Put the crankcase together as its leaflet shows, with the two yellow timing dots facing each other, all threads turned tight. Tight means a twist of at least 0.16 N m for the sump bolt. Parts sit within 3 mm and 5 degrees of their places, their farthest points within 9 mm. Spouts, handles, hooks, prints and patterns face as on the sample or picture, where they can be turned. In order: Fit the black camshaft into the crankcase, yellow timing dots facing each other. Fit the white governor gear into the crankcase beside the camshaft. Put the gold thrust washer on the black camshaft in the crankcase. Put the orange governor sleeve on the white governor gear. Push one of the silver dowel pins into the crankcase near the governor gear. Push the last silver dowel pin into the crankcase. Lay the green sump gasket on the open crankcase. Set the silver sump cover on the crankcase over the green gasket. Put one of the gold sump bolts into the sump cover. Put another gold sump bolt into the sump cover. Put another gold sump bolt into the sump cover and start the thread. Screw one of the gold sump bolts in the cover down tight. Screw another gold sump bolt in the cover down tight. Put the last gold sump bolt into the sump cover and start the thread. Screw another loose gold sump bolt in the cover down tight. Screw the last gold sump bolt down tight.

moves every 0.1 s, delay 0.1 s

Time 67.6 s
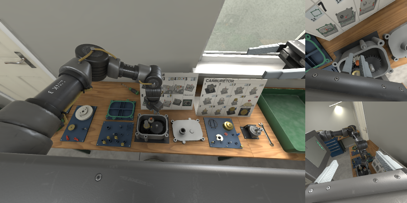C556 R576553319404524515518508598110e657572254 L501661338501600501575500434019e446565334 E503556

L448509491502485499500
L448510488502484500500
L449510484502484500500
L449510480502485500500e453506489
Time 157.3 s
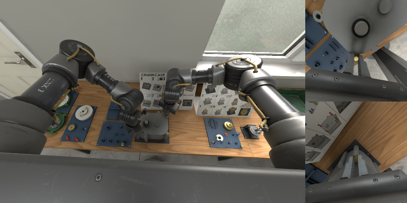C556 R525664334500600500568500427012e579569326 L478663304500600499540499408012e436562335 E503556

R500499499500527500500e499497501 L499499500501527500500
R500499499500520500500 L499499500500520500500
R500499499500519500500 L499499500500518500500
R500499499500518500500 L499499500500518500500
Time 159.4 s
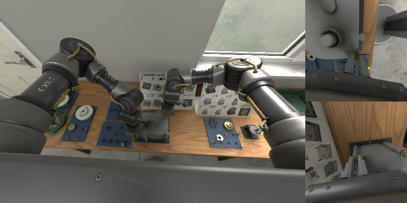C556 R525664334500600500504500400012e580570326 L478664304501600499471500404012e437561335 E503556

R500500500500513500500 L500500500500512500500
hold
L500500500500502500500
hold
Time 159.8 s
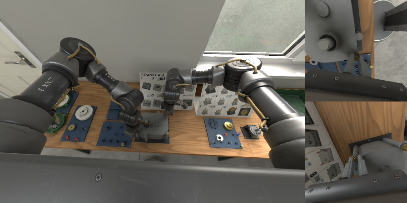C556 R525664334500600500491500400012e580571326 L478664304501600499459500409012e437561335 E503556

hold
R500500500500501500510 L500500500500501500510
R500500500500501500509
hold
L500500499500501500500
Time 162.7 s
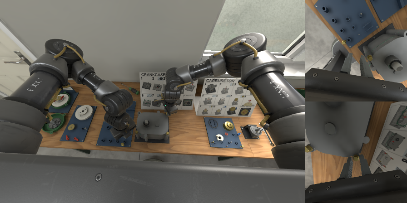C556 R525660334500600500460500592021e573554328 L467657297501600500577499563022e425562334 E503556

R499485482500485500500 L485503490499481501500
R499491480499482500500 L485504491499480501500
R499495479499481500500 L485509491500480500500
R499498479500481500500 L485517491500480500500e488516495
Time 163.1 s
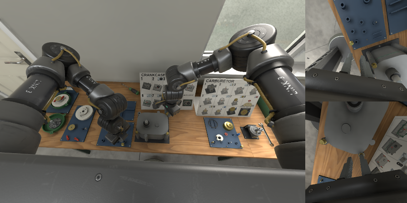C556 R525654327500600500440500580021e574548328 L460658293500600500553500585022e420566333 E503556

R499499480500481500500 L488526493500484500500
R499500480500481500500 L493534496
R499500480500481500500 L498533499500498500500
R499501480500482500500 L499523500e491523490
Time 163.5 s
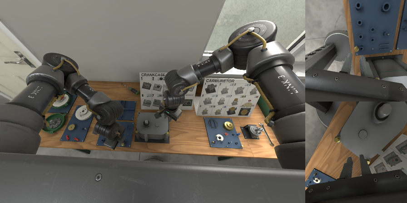C556 R524654320500600500422500563021e572547328 L456668291500600500537500593022e415573330 E503556

R499501480500482500500 L500512500e494514493
R500501479499481500500 Le496507496
R500501479500481500500
R499502479500481500500
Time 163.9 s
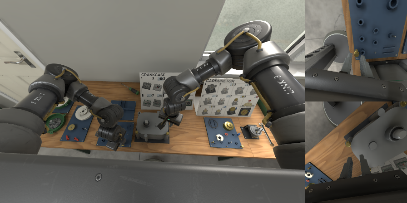C556 R524654311500600500408500540021e570547329 L455675291500600500537500593022e412580327 E503556

R499502481500483499500
R499503484500485499500
R499505488500489500500
R500507494
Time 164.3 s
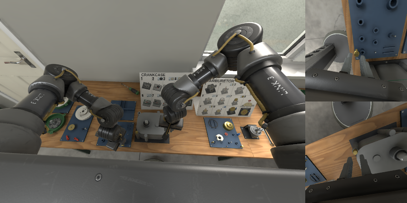C556 R524655303500600500401500514021e565549329 L456674291500600500537500593022e412580327 E503556

R501506498
hold
R500501500500500500500
hold
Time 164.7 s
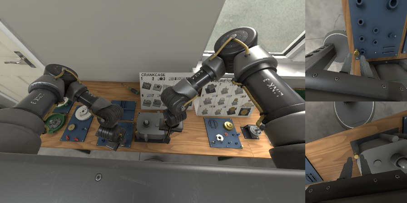C556 R524657302500600500401500511021e564551329 L455674291500600500537500593022e412580327 E503556

hold
L500507500500498501500
L501513500500497501500
L501514500
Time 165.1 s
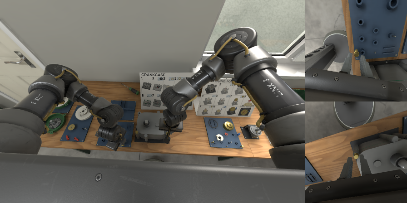C556 R524657302500600500401500511021e565551329 L456676291500600500536500593022e412582327 E503556

L500510501
L499505500
hold
hold
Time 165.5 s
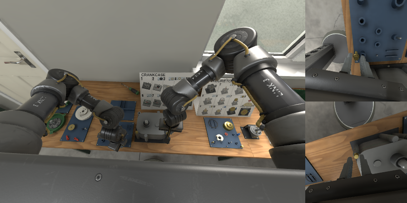C556 R524657302500600500401500511021e565551329 L456680291499600500535500594022e411584326 E503556

hold
L500500500500500500478
hold
hold
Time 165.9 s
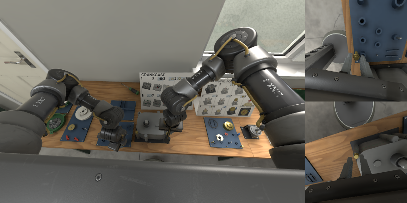C556 R524657302500600500401500511021e564551329 L456680291500600500535500594021e411585326 E503556

hold
hold
hold
L500494500
L500485500
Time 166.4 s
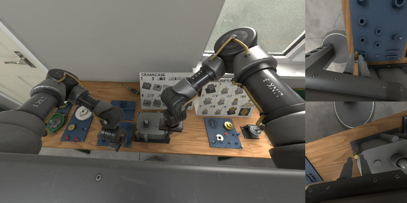C556 R524657302500600500401500511021e565551329 L456679291500600500535500594012e411584326 E503556

L502474503500497500500
L505467508500492500500
L508468514500487500500
L511475518500484500500
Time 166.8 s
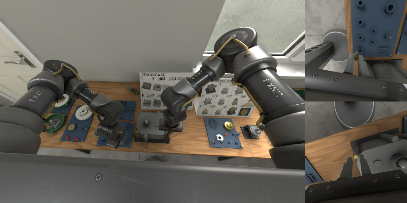C556 R524657302500600500401500511021e565551329 L457669293500600500528500596012e413577329 E503556

L511483521500482500500
L511488521500481500500
L511490521500481500500e504483504
L512490522500481500500e504483504
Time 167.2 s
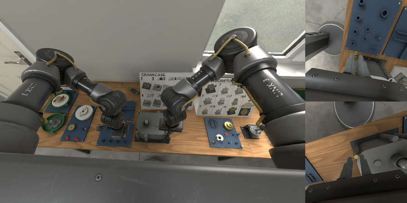C556 R524657302500600500401500511021e565551329 L462661303500600500498500600012e416565332 E503556

L512490522500481500500e504485503
L512490521500481500500
L511491521500481500500
L511491522500481500500
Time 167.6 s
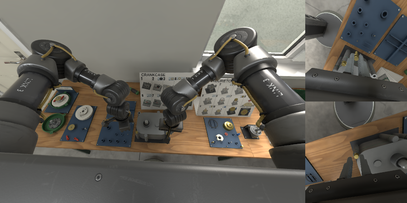C556 R524657302500600500401500511021e564551329 L467657312500600500471500596012e417560333 E503556

L511491521500481500500
L511491521501481500500
L511491521501481500500
L512491521500481499500
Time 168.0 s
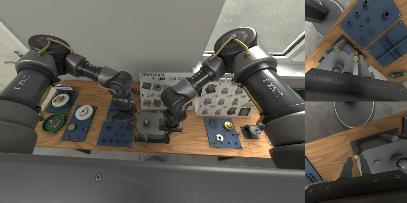C556 R524657302500600500401500511021e565551329 L471653321500600500445500584012e419557334 E503556

L512491521500481499500
L511491521500481500500e509490502
L511493521500481500500
L512494522500481500500
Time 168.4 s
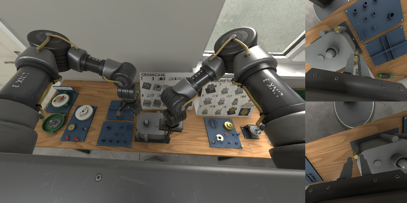C556 R524657302500600500401500511021e565551329 L476650330500600500424500565012e422553334 E503556

L511498519500483500500
L508505515501486500500
L504511510501491500500
L502511504500496500500
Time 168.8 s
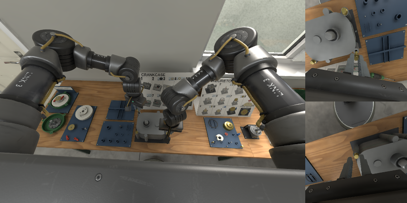C556 R524657302500600500401500511021e564551329 L480651336500600500413500549012e425555335 E503556

L501508501
hold
hold
hold
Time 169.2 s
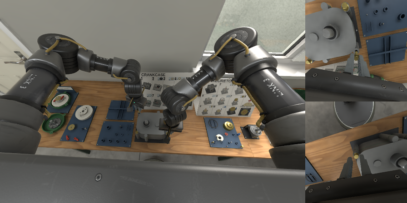C556 R524657302500600500401500511021e564551329 L480653336500600500412500548012e426557335 E503556

R500501500e498498500 L499500500
R500503500500501500500 L499501500500500499500
R500505500500502500500 L500503500
R499506500500502500500 L500503499
R500506500500502500500 L500503500499500499500
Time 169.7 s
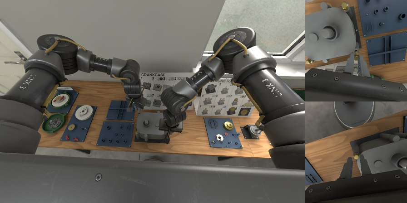C556 R524658302500600500401500512021e564551329 L480654337501600500412501548012e425558335 E503556

R500506500 L500503500
R500506500500501500500 L500503500
R500506500 L500504499
R500504499 L500505499
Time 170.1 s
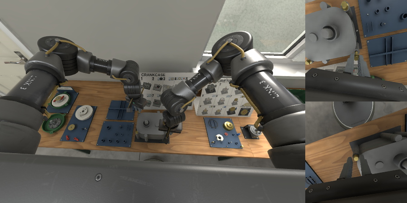C556 R524661302500600500401500515021e564554329 L480656337502600499412502548012e424559334 E503556

R500502499 L500505500
L501505500
R500500500 L501505500
L500506500
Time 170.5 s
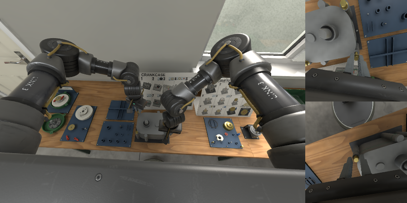C556 R524662302500600500401500515021e564555329 L480658336502600499412502548012e425561334 E503556

L500506500
L500506500
L500505500
L500505500
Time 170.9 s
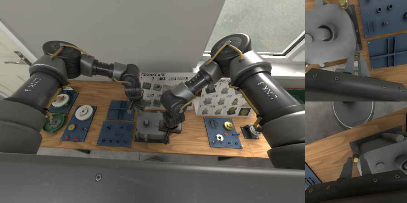C556 R524662302500600500401500515021e564555329 L480660337502600499412502548012e425562334 E503556

L500506499
L500506499
L500506500
L500500500
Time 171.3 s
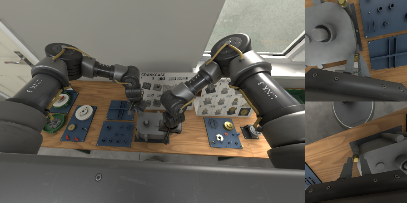C556 R524662302500600500401500515021e564555329 L480662337502600499412502548012e425564334 E503556

hold
hold
hold
hold
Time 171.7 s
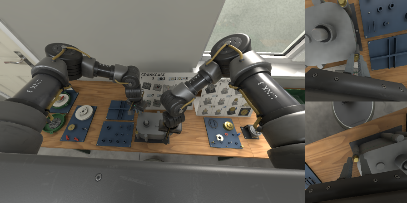C556 R524662302500600500401500515021e564555328 L480662336502600499412502548012e425564334 E503556

hold
R500500500500501500479 L500500500500502500500
R500500500500503500500 L500500500500503500500
R500500500500506500500 L500500500500506500500
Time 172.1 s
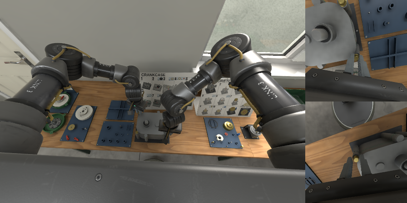C556 R524662302500600500401500515021e564555329 L480662336502600499413502549012e425564334 E503556

R500500500500511500500 L500500500500510500500
R500500500500523500500 L500500500500523500500
R500500500500536500500 L500500500501536500500
R500500500500547500500 L500500500501547499500e506489502
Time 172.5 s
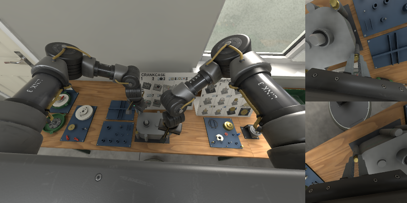C556 R523662302500600500408500539012e565556329 L480662336502600499427502569012e426563334 E503556

R500500500500554500500 L500500500501554499500
R500500500500556500500 L500500500501556499500
R500500500500556500500e504505500 L500500500501556499500e506488501
R500500500500557500500 L500500500502557499500
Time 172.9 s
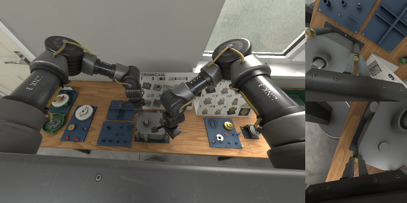C556 R523662302500600500461500592012e567559328 L480662336502600498495502600012e429557335 E503556

R501500500500557500500 L500500500502557499500
R501500500500558500500e505505500 L500500500502557499500e504495500
R501500499501557500500 L500500500501557500500
R501500499501556500500 L500500500502557500500e500502500
